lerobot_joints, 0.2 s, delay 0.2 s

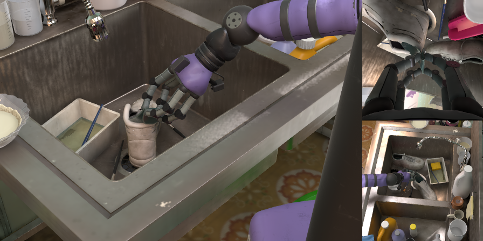R joints 23 90 71 88 -49 40 -166, 546 327 158, -14 69 -71, -91 -37 -17, 3, tips 19 -9 145, 18 10 146, -18 9 146, -18 -9 146. Torso joints 444. Camera -308 277 796, 79 -1 -61, 0 -100 0
{"j1.pos": 22.9, "j2.pos": 90.3, "j3.pos": 70.6, "j4.pos": 87.7, "j5.pos": -48.8, "j6.pos": 40.1, "j7.pos": -165.6, "grip.pos": 2, "thumb_x.pos": 18.7, "thumb_y.pos": -9.3, "thumb_z.pos": 145.3, "index_x.pos": 18.4, "index_y.pos": 9.6, "index_z.pos": 145.9, "middle_x.pos": -18.4, "middle_y.pos": 9.1, "middle_z.pos": 145.8, "ring_x.pos": -18.4, "ring_y.pos": -8.8, "ring_z.pos": 146.2, "t1.pos": 444.3}

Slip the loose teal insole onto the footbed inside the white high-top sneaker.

{"j1.pos": 20.0, "j2.pos": 82.0, "j3.pos": 61.5, "j4.pos": 95.8, "j5.pos": -54.2, "j6.pos": 23.2, "j7.pos": -149.1, "grip.pos": 0, "thumb_x.pos": 18.6, "thumb_y.pos": 1.1, "thumb_z.pos": 140.5, "index_x.pos": 18.4, "index_y.pos": -5.6, "index_z.pos": 138.3, "middle_x.pos": -18.4, "middle_y.pos": -7.8, "middle_z.pos": 137.7, "ring_x.pos": -18.4, "ring_y.pos": 8.5, "ring_z.pos": 138.0, "t1.pos": 444.2}
